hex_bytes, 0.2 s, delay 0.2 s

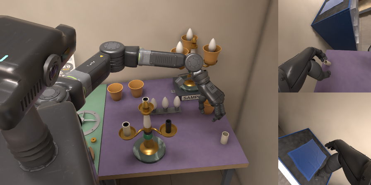R 309 301 -105, 0 100 0, 93 0 37, 96, tips 15 -12 123, 21 106 124, 4 106 125, -13 107 122, -28 104 102. L 225 657 655, -1 100 -1, -70 0 72, 40, tips 15 -19 125, 24 -74 126, 7 -74 126, -10 -40 66, -22 -39 60. Base. Camera 811, -5 62 78, 100 8 0

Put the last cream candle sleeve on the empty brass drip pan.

7F88088058078038000008008008008008008008008008008008008008008008007576E090C7F27F077C967800800800800800800800800800800800800800800800800800800
